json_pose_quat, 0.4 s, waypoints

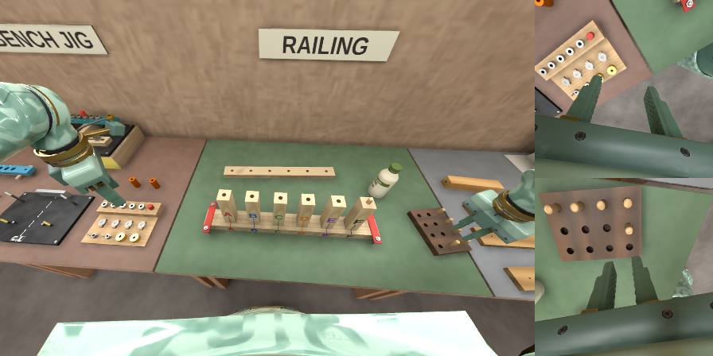R 312 -544 930, 0 0 -100, -97 -25 0, 21. L 377 352 1055, -1 1 -100, -78 -63 1, 53. Base. Head -1 52. Camera 125 -2 1418, 62 -1 -78, -2 -100 0
{"right": {"position": [0.312, -0.544, 0.930], "rotation": [0.001, -0.791, 0.612, 0.002], "gripper": 0.021}, "left": {"position": [0.377, 0.352, 1.055], "rotation": [0.000, -0.902, 0.432, 0.006], "gripper": 0.053}, "base": [0.000, 0.000, 0.000], "head": [-0.023, 0.899]}

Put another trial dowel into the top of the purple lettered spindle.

{"right": {"position": [0.305, -0.574, 0.901], "rotation": [0.000, -0.791, 0.612, 0.000]}, "left": {"position": [0.378, 0.352, 1.055]}}
